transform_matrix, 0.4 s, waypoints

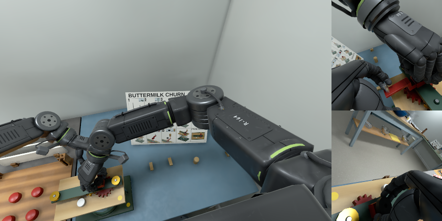R 318 167 244, 0 0 -100, -58 82 0, 27, tips 12 20 104, 20 60 105, 5 60 105, -8 33 55, -18 33 50. L 388 187 245, -47 1 -88, 1 100 0, 40, tips 12 -13 104, 20 -65 106, 5 -66 106, -8 -33 55, -18 -33 50. Base. Camera 128 -17 810, 60 -16 -79, -25 -97 0
right matrix: -0.816 -0.578 -0.003 0.318 -0.578 0.816 0.000 0.167 0.002 0.001 -1.000 0.244; gripper: 0.027; thumb: 0.012 0.020 0.104; index: 0.020 0.060 0.105; middle: 0.005 0.060 0.105; ring: -0.008 0.033 0.055; little: -0.018 0.033 0.050
left matrix: -0.884 0.010 -0.468 0.388 0.007 1.000 0.007 0.187 0.468 0.003 -0.884 0.245; gripper: 0.040; thumb: 0.012 -0.013 0.104; index: 0.020 -0.065 0.106; middle: 0.005 -0.066 0.106; ring: -0.008 -0.033 0.055; little: -0.018 -0.033 0.050
base: 0.000 0.000 0.000

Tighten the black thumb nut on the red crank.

right matrix: -0.988 0.153 -0.005 0.317 0.153 0.988 -0.006 0.167 0.004 -0.007 -1.000 0.243; gripper: 0.007; thumb: 0.015 0.045 0.096; index: 0.018 0.047 0.102; middle: 0.005 0.048 0.101; ring: -0.008 0.034 0.053; little: -0.017 0.033 0.048
left matrix: -0.883 0.010 -0.468 0.388 0.007 1.000 0.007 0.187 0.468 0.002 -0.883 0.244; thumb: 0.013 -0.013 0.104; middle: 0.005 -0.066 0.105; little: -0.018 -0.033 0.049
